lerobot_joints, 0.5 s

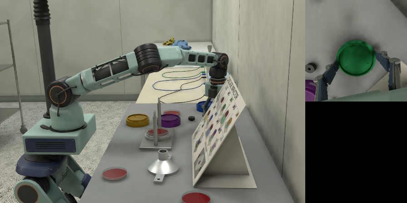R joints 10 67 63 63 -56 78 -10, 639 195 880, 1 0 -100, 81 -59 1, 107. Torso joints 306. Base. Camera 532 -1381 1442, -11 95 -28, 99 10 -4
{"j1.pos": 9.6, "j2.pos": 66.7, "j3.pos": 62.6, "j4.pos": 62.7, "j5.pos": -56.5, "j6.pos": 78.3, "j7.pos": -10.0, "grip.pos": 77, "t1.pos": 306.2, "forward.pos": 0.0, "left.pos": 0.0, "turn_left.pos": 0.0}

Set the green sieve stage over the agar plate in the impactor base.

{"j1.pos": 13.4, "j2.pos": 59.7, "j3.pos": 65.7, "j4.pos": 68.8, "j5.pos": -53.1, "j6.pos": 80.9, "j7.pos": -8.9, "grip.pos": 71, "t1.pos": 305.7, "forward.pos": -0.2, "left.pos": -0.2, "turn_left.pos": 0.0}
